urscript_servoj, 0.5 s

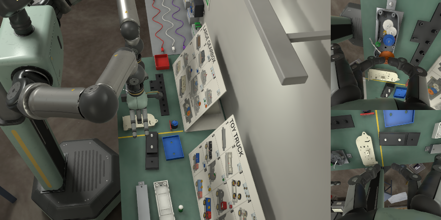R joints 125 35 -118 128 -69 17 -91, 418 -164 175, 1 -3 -100, 1 -100 3, 24, tips 0 -21 145, 23 102 129, 0 20 146, -23 103 129. L joints 111 22 -117 120 -64 12 11, 404 82 93, -8 0 -100, 99 9 -8, 4, tips 0 13 129, 23 -99 132, 0 -8 131, -23 -98 134. Torso joints 700. Base. Camera 445 -957 1251, 6 60 -80, 99 -10 0
servoj([2.1883, 0.6091, -2.0664, 2.2417, -1.2033, 0.3025, -1.5945]) # right
rq_move(207) # right
set_thumb([0.000, -0.021, 0.145]) # right
set_index([0.023, 0.102, 0.129]) # right
set_middle([0.000, 0.020, 0.146]) # right
set_ring([-0.023, 0.103, 0.129]) # right
servoj([1.9307, 0.3832, -2.0376, 2.0993, -1.1215, 0.2030, 0.1893]) # left
rq_move(248) # left
set_thumb([0.000, 0.013, 0.129]) # left
set_index([0.023, -0.099, 0.132]) # left
set_middle([0.000, -0.008, 0.131]) # left
set_ring([-0.023, -0.098, 0.134]) # left
set_torso([0.700])
set_base([0.000, 0.000, 0.0000])

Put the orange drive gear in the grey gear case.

servoj([2.1886, 0.6091, -2.0661, 2.2430, -1.2034, 0.3019, -1.5934]) # right
rq_move(208) # right
set_ring([-0.023, 0.103, 0.130]) # right
servoj([1.8773, 0.3642, -2.0648, 2.0929, -1.1019, 0.1489, 0.1514]) # left
rq_move(253) # left
set_thumb([0.000, 0.011, 0.128]) # left
set_middle([0.000, -0.007, 0.131]) # left
set_ring([-0.023, -0.099, 0.132]) # left
set_base([0.000, 0.000, 0.0001])
